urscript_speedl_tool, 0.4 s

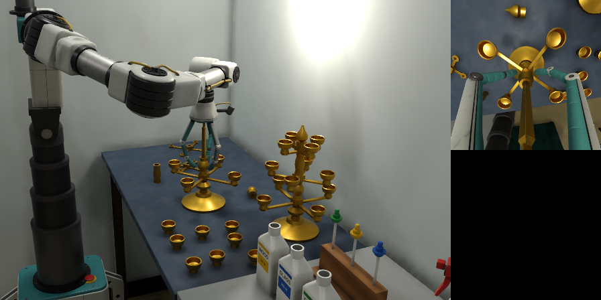R -55 584 1418, 0 100 0, -32 0 -95, 46, tips 0 -29 199, 26 14 199, -25 15 199. Base. Camera 719, 1 35 94, 100 -2 0

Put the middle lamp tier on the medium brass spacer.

speedl(in_tool([0.001, 0.000, -0.082, 0.00, 0.00, 0.00]), a=5)
rq_move(184)
set_thumb([0.000, -0.003, 0.003])
set_index([0.000, 0.003, 0.000])
set_middle([-0.004, 0.000, 0.000])
set_base([0.000, 0.000, 0.000])
